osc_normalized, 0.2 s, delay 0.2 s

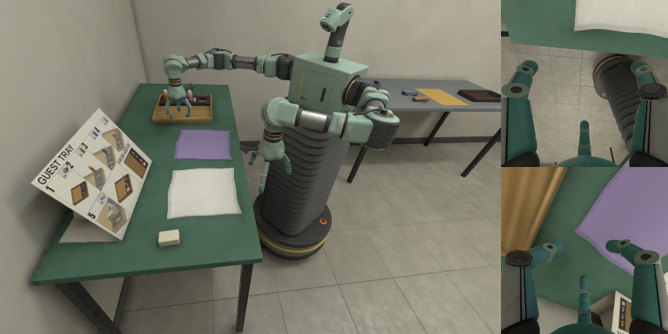R 490 -522 121, 0 0 -100, 48 88 0, 74, tips 0 -45 147, 39 22 147, -39 22 146. L 524 130 169, 0 1 -100, 0 -100 -1, 142, tips 0 82 147, 71 -41 147, -71 -41 147. Base. Camera 1030 518 715, -57 -53 -64, -72 69 7

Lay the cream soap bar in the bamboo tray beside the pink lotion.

[-0.035, -0.031, 0.003, 0.005, -0.009, 0.000, -0.04, 0.000, 0.000, 0.000, 0.000, 0.000, 0.000, 0.000, 0.000, 0.000, -0.036, -0.031, 0.025, 0.006, -0.009, 0.000, -1.00, 0.000, 0.000, 0.000, 0.000, 0.000, 0.000, 0.000, 0.000, 0.000, 0.033, 0.051, 0.022]
